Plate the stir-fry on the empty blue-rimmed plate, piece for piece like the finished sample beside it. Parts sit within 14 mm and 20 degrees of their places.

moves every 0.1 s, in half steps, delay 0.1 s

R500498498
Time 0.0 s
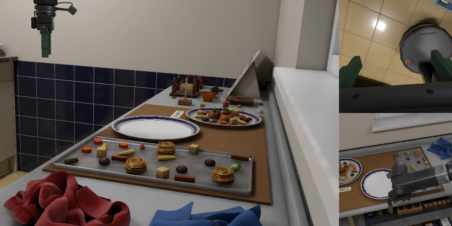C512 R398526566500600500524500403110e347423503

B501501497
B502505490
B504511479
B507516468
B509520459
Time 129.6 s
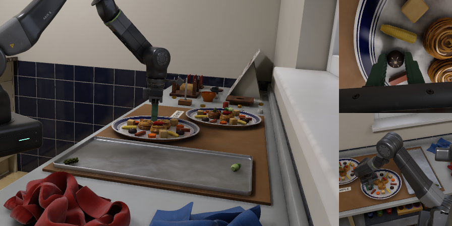C512 R492582578500600500507500400028e434453560

hold
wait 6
R500478498500498500500
R503456492500496500486
R514442465500490500500
R530442437500482500500
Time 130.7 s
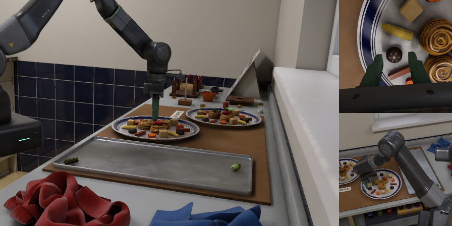C512 R493576577500600500509500400040e432451558

R545458411500478500500
R555478396500478500500
R557492388500476500500
R558496386500476500500
R558498386498476498500
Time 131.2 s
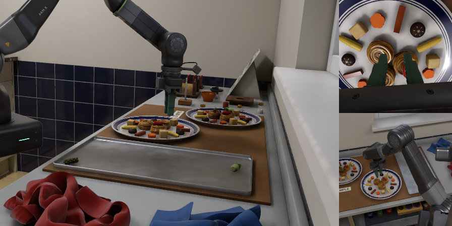C512 R506568551500600501530501405026e436448544

R557498388498476498500
R555500388498478500500
R555500388500478500500
R555498388500476498500
R555496388498476498500
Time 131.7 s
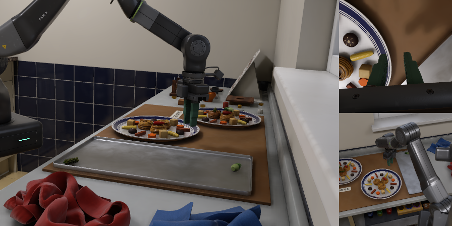C512 R522568521500600501550501413026e447454529

R557498390498476500500
R557500390500476500500
R555500388500478498500
R554498387498478498500
R553498393498478498500
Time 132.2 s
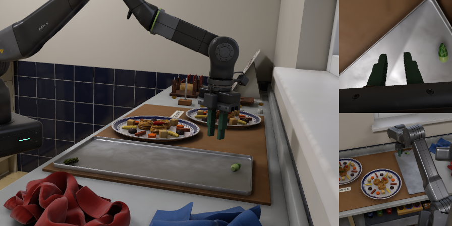C512 R538568490500600501568501426026e457467513

R550502403500478500500
R534512430500484500500
R519522458498490498500
R508514481498494498500
hold
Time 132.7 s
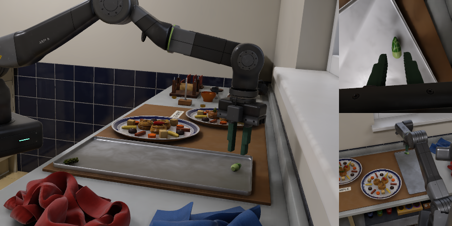C512 R548572471500600500578500437026e465484501

hold
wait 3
R498496502
hold
hold
hold
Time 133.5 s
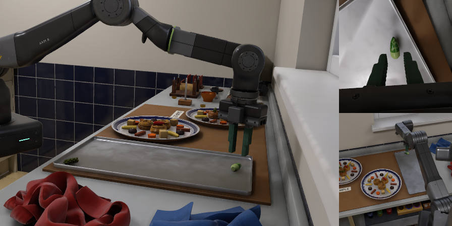C512 R549572471500600500578500438026e465485501

R496514500
R494528501
R494538501500498500500
R496536500500498500497
R496532500
R496520500
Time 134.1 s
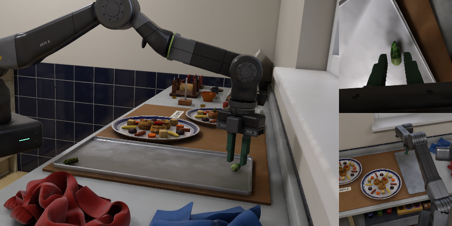C512 R548578471500600500579500439026e467488501

R498508500
R498502500
R498500500500500500497
hold
R498498500500500500497
